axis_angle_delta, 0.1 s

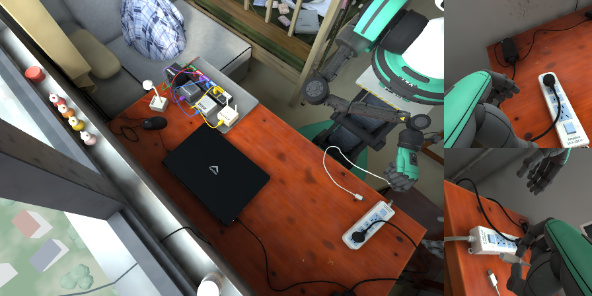R 384 182 100, 47 -3 -88, 63 70 32, 2, tips 18 34 106, 20 57 108, 7 45 62, -10 43 56, -22 42 51. L 456 333 161, 2 -37 -93, -100 -1 -1, 80, tips 15 1 124, 21 -94 125, 4 -95 125, -13 -95 122, -28 -95 106. Base. Camera 920 -56 878, -26 -31 -91, -72 70 -3

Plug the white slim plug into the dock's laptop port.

right position: -0.1 0.7 1.0; rotation: -0.54 -0.59 0.61 9.8; gripper: 0.0; thumb: 0.1 1.2 -0.7; index: 0.2 -1.4 -1.0; middle: 0.0 -0.1 0.1; ring: 0.0 0.0 0.0; little: 0.1 -0.1 0.1
left position: 0.0 0.0 0.0; gripper: 8.1; index: 0.0 0.0 0.0; middle: 0.0 0.0 0.0; ring: 0.0 0.0 0.0; little: 0.0 0.0 0.0
base: 0.0 0.0 0.0
